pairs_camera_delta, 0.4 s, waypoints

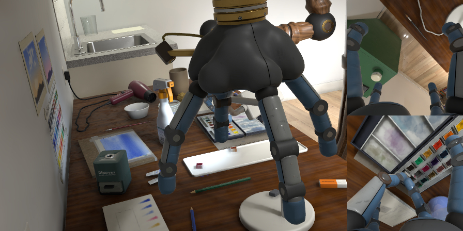R 165 -26 1436, 12 93 34, -97 18 -15, 0, tips 0 -8 178, 116 0 177, 0 8 178, -116 0 177. L 98 60 498, 13 93 34, -22 -31 93, 195, tips 0 110 179, 110 0 179, 0 -110 179, -110 0 179. Base. Camera 526, -12 -93 -34

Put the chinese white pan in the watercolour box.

R: position x=+3 y=+1 z=+2 rotation rx=+0.1 ry=+0.5 rz=+0.1 thumb thumb_x=+0 thumb_y=+12 thumb_z=-7 index index_x=+0 index_y=+0 index_z=+0 middle middle_x=+0 middle_y=-16 middle_z=-11 ring ring_x=+0 ring_y=+0 ring_z=+0 | L: position x=+0 y=+0 z=+0 | base forward=+0 left=+0 turn_left=+0.0
